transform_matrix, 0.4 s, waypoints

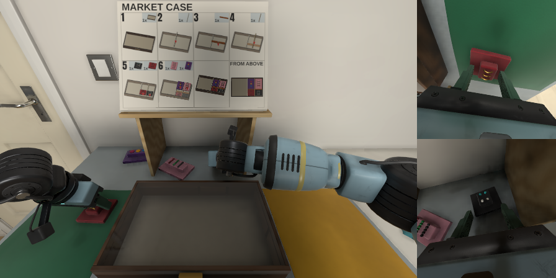R 682 -52 48, 74 2 -67, 3 -100 0, 63. L 506 320 30, 36 -1 -93, 4 100 0, 55. Base. Head 0 32. Camera 237 0 419, 85 0 -53, 0 -100 0
right matrix: 0.667 0.030 0.745 0.682 0.023 -1.000 0.021 -0.052 0.745 0.003 -0.667 0.048; gripper: 0.063
left matrix: -0.934 0.042 0.356 0.506 0.039 0.999 -0.013 0.320 -0.356 0.001 -0.935 0.030; gripper: 0.055
base: 0.000 0.000 0.000
head: 0.000 0.560

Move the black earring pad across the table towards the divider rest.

right matrix: 0.666 0.029 0.746 0.731 0.022 -1.000 0.019 -0.050 0.746 0.004 -0.666 0.030
left matrix: -0.934 0.042 0.356 0.506 0.039 0.999 -0.014 0.320 -0.356 0.001 -0.935 0.030
head: -0.001 0.561
